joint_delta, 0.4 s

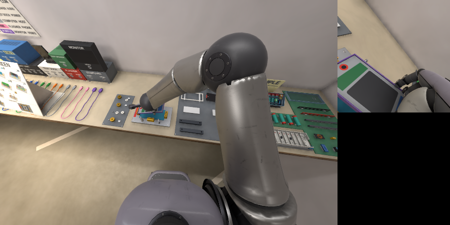R joints 134 -11 41 106 83 43 -59, 471 89 90, 1 0 -100, 99 -10 0, 45, tips 12 0 106, 12 78 106, 5 37 53, -8 36 47. Torso joints 763. Base. Head 2 58. Camera 120 3 598, 53 2 -85, 4 -100 0

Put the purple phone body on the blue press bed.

R441489492484440525556485t502534498i502467496m500500500r500500500
